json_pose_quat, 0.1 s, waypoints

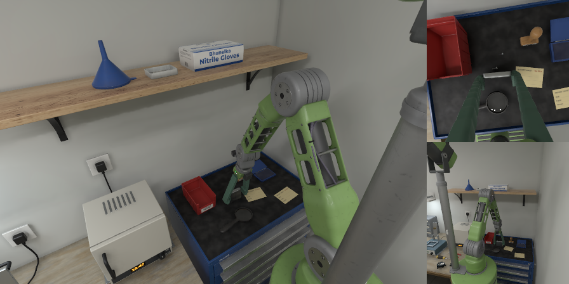R 586 -68 54, 23 -1 -97, 0 -100 0, 87. Camera -42 421 902, 72 -42 -55, -53 -85 -3
{"arm": {"position": [0.586, -0.068, 0.054], "rotation": [0.003, 0.993, -0.002, 0.115], "gripper": 0.087}}

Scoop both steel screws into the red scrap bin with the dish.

{"arm": {"position": [0.632, -0.064, 0.050], "rotation": [0.002, 0.993, 0.001, 0.120], "gripper": 0.070}}
